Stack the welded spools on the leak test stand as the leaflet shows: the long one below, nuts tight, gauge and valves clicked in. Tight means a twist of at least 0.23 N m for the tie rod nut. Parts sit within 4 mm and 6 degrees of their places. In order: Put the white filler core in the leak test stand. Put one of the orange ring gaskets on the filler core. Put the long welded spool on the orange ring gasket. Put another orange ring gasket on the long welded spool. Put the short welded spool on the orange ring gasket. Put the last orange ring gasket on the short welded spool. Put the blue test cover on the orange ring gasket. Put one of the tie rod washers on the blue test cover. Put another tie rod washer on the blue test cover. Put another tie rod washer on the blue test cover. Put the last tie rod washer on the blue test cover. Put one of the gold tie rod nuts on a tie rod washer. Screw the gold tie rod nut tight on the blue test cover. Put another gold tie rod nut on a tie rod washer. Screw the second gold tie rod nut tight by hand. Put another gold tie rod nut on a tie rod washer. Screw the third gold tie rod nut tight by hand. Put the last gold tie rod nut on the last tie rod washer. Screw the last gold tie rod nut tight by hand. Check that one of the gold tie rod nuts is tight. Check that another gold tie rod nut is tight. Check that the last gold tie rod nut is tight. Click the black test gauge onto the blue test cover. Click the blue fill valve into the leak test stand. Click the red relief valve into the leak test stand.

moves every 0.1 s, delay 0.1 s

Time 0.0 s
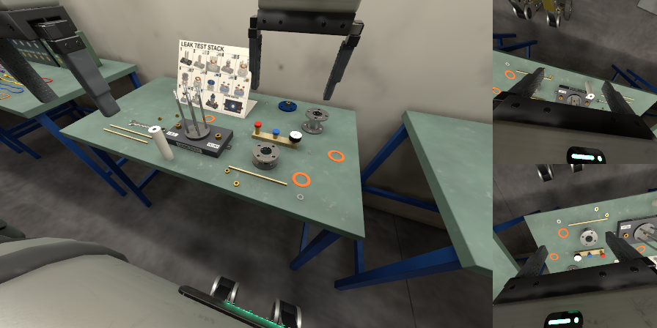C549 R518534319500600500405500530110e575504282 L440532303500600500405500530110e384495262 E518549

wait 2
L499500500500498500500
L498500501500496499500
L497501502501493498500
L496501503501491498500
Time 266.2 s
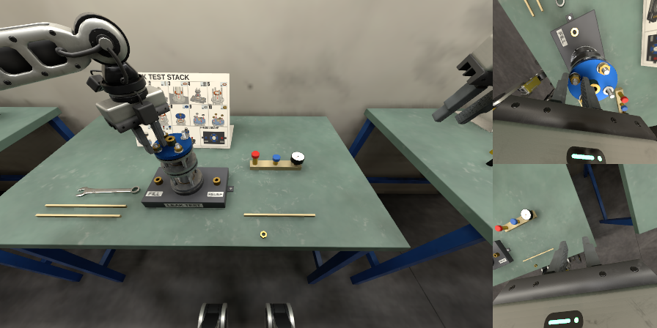C546 R597543321505597526598500481029e627522251 L444568328500600500549500587024e390520280 E500546

L500500500500460500500
L500500500500481500500
hold
hold
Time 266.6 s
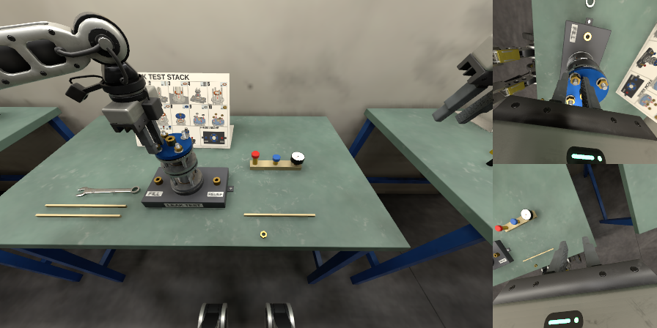C546 R597543321505597526598500481029e627522251 L444568328499600500504500600024e390519280 E500546

L500500500500500500489
hold
hold
hold
L500500499499504500496
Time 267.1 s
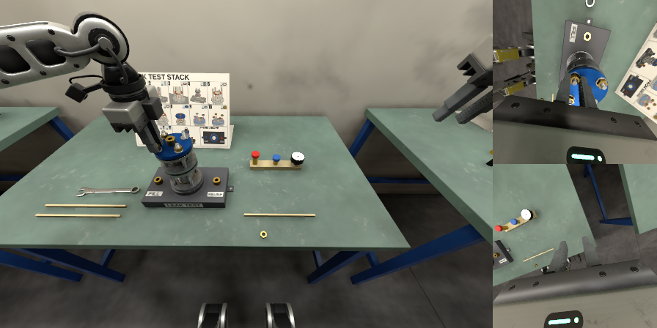C546 R597543321505597526598500481029e627522251 L444568328499600501504500600016e390519280 E500546

L500500499499523500500
L500500499499543500500e500499500
L500500499500551500500
L500500499500552500500
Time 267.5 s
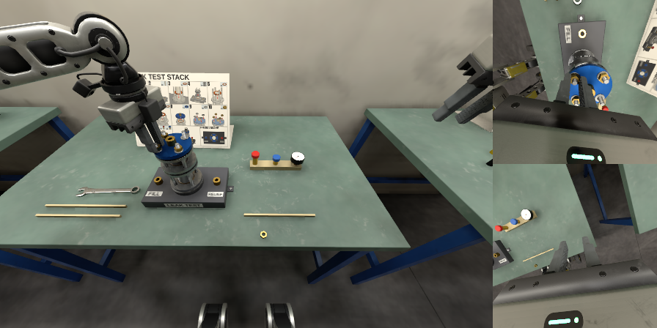C546 R597543321505597526598500481029e627522251 L444568328500600500537500593016e390520280 E500546

L500500499499553500500
L500500499499553500500
L500500499499553500500
L500500499500552500500e500501500
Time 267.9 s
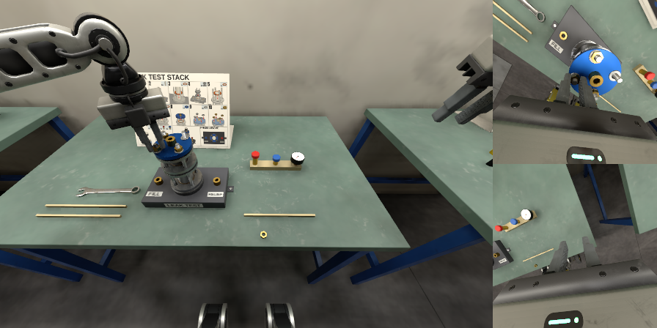C546 R597543321505597526598500481029e628522251 L444568328500600500596500528016e390522280 E500546

L500500499500552500500
L500500499499553500500
L500500499499553500500
L500500499500552500500
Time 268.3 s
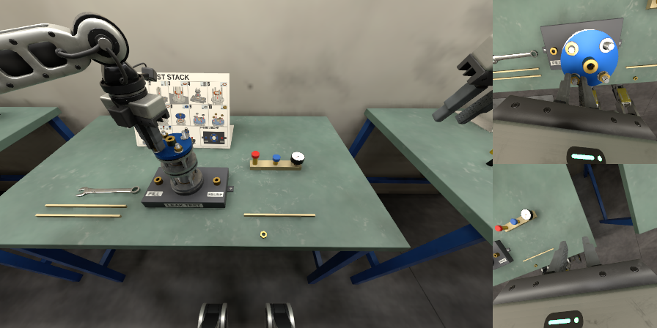C546 R597543321505597526598500481029e627522251 L444568328500600500587500450016e390523281 E500546

L500500499500552500500e500500500
L500500499499553500500
L500500499499553500500
L500500499500553500500
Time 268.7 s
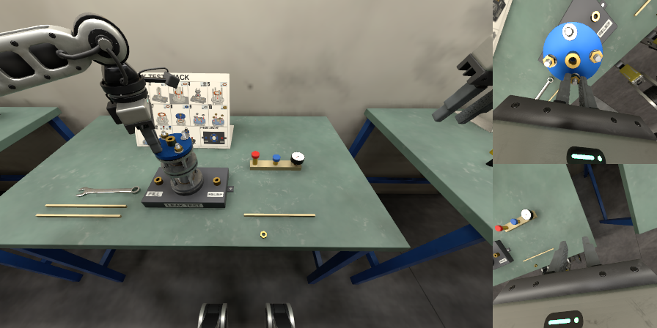C546 R597543321505597526598500481029e627522251 L444568328500600500524500403016e390524281 E500546

L500500499500553500500
L500500499499552500500e500500500
L500500499499552500500
L500500499500553500500
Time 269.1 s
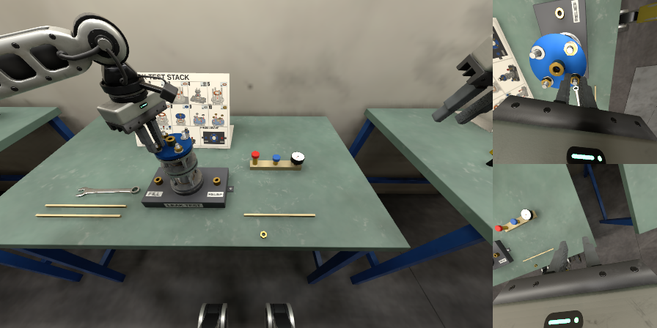C546 R597543321505597526598500481029e628522251 L444568328500600500456500410016e390524281 E500546

L500500499500553500500
L500500499499552501500
L500500499499552501500e501499501
L500500499499553500500
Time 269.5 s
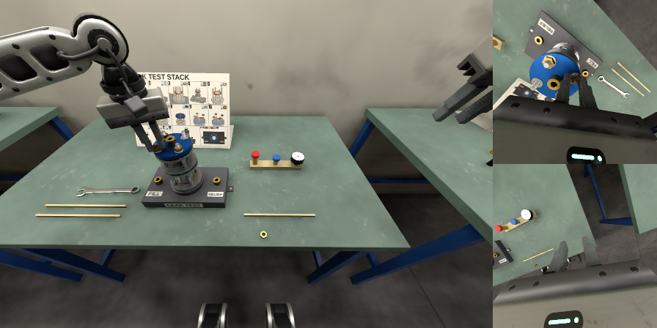C546 R597543321505597526598500481029e627522251 L444568328500600500405500469016e390525281 E500546

L500500499500553500500
L500500499500549500500
L500500499499530500500
L500500499499510500500
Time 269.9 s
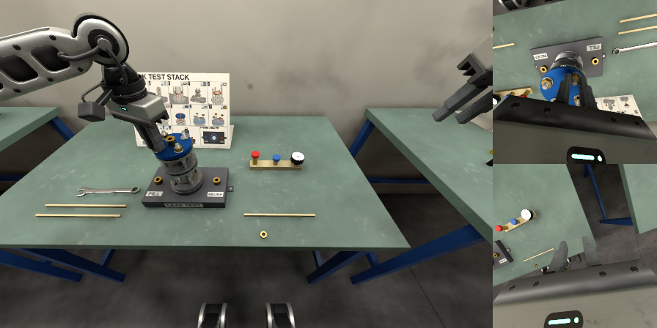C546 R597543321505597526598500481029e627522251 L444568328500600500414500550016e390526281 E500546

hold
L500500499500500500500
hold
L500500499500500500514
L500500499500499500508
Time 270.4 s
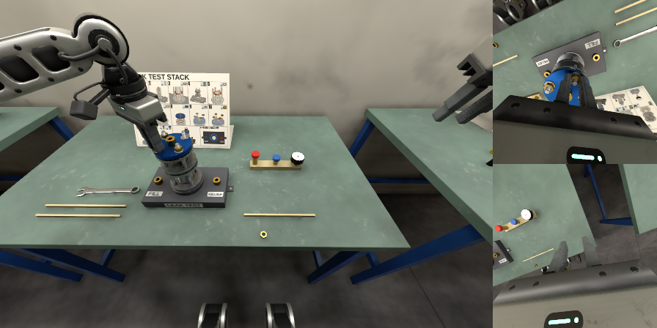C546 R597543321505597526598500481029e627522251 L444568328500600500416500554016e390526281 E500546

hold
hold
L500500501500496500500
L500500501500478500500
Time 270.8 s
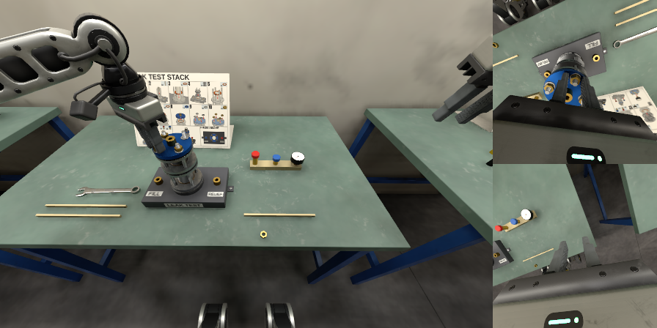C546 R597543321505597526598500481029e627522251 L444568328500600500416500554024e390526281 E500546

L500500500500458500500e501495500
L500500500500449500500
L500500500500447500500
L500500500500447500500
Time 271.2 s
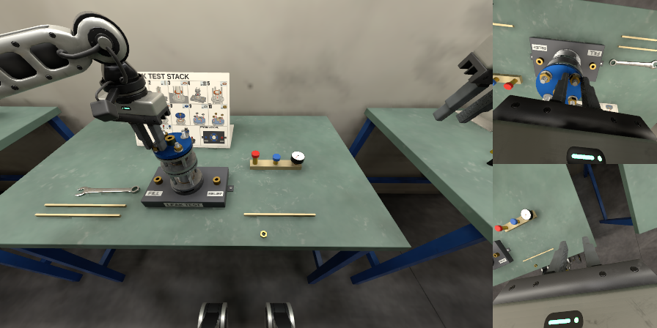C546 R597543321505597526598500481029e627522251 L444568328500600500400500503024e390524281 E500546

L500500500500448500500
L500500500500448500500
L500500500500447500500e499497499
L500500500500447500500
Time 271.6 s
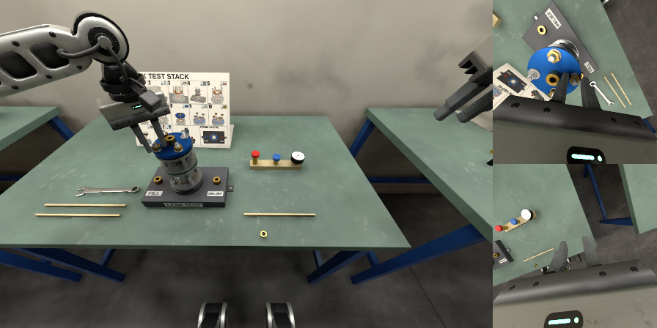C546 R597543321505597526598500481029e627522251 L444568328500600500436500423024e390524281 E500546

L500500500501448500500
L500500500501448500500
L500500500500447500500e500495499
L500500500500447500500
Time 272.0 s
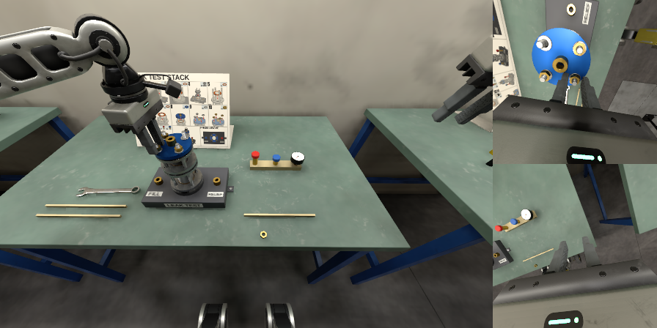C546 R597543321505597526598500481029e627522251 L444569328500600500501500400024e390524281 E500546

L500500500500448500500
L500500500500448500500
L500500500500447500500
L500500500501447500500
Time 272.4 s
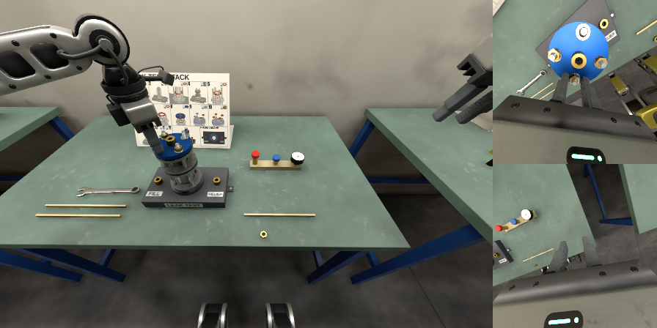C546 R597543321505597526598500481029e627522251 L444569328500600500573500431024e390523281 E500546

L500500500501447500500e500495499
L500500500500448500500
L500500500500448500500
L500500500500447500500
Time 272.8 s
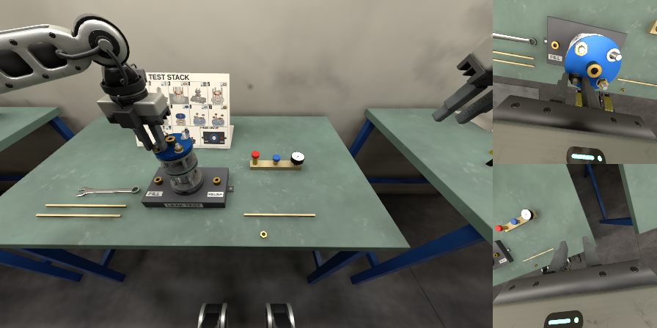C546 R597543321505597526598500481029e627522251 L444569328500600500600500505024e390521280 E500546

L500500500500447500500
L500500500500448500500e501496500
L500500500500448500500
L500499500500447500500
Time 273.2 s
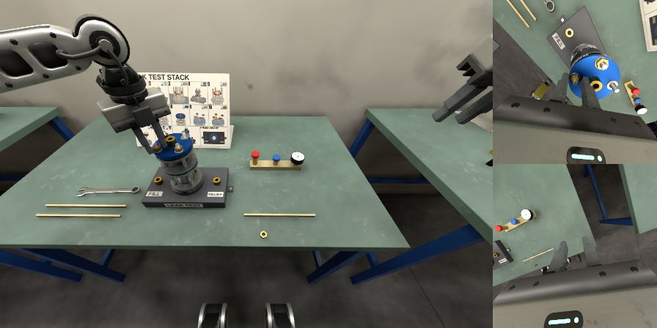C546 R597543321505597526598500481029e628522251 L444569328500600500566500575024e390520280 E500546

L500500500500451500500
L500500500500470500500
L500500500500490500500
hold
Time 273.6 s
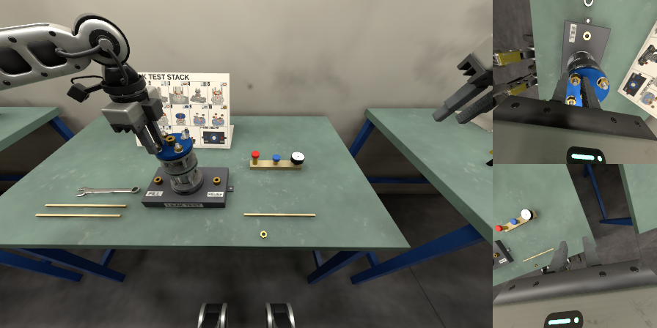C546 R597543321505597526598500481029e627522251 L444568328500600500505500600024e390520280 E500546

L500500500500500500500
L500500500500500500476
hold
hold
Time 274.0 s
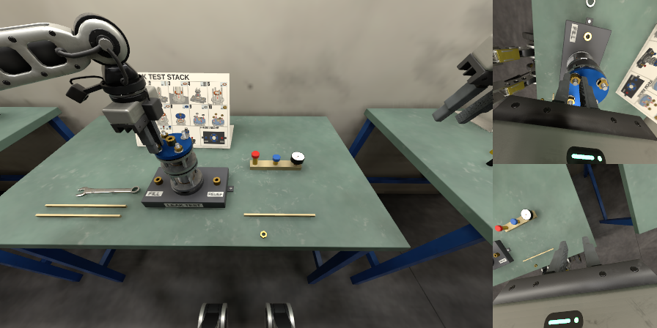C546 R597543321505597526598500481029e627522251 L444568328500600500504500600016e390520280 E500546

hold
L500500499500503500500
L500500499500521500500e501497500
L500500499499540500500
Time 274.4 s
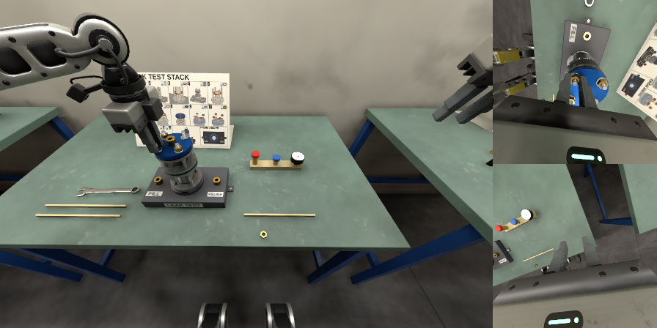C546 R597543321505597526598500481029e627522251 L444568328500600500510500599016e390520280 E500546

L500500499499547500500
L500500499499548500500
L500500499499549500500
L500500499499549500500
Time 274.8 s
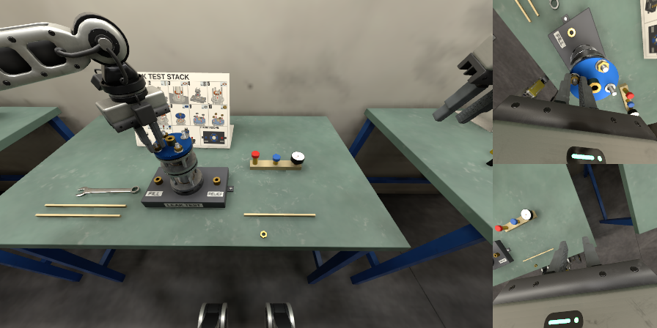C546 R597543321505597526598500481029e627522251 L444568328500600500573500569016e390520280 E500546

L500500499499549500500
L500500499500549500500e500500500
L500500499500549500500
L500500499499549500500
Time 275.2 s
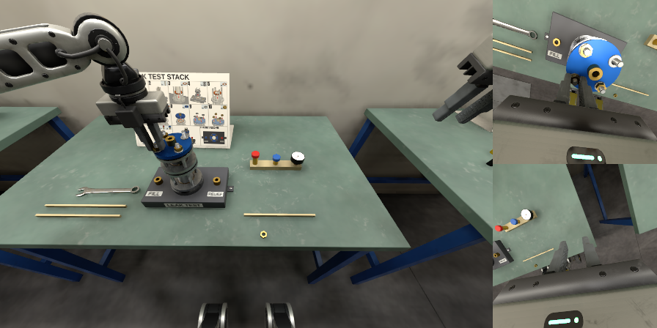C546 R597543321505597526598500481029e627522251 L444569328500600500600500491016e390522280 E500546

L500500499499548501500
L500500499500548500500
L500500499500549500500e500500500
L500500499500549500500
